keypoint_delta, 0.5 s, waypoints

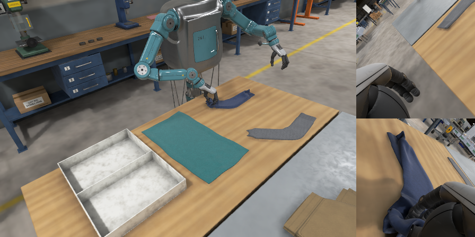R 136 778 1268, 1 100 0, 97 -1 -25, 0, tips 16 45 121, 24 58 124, 4 59 124. L 597 663 1477, 0 100 0, -63 0 77, 60, tips 15 -9 125, 21 -84 126, 4 -84 126. Base. Camera 1594, -5 57 82, 100 8 0

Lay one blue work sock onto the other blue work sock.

R536455505467495495468501504t504530483i495478490m501489495 L500500500497500503503500496t500500500i500500500m500500500 B500500500
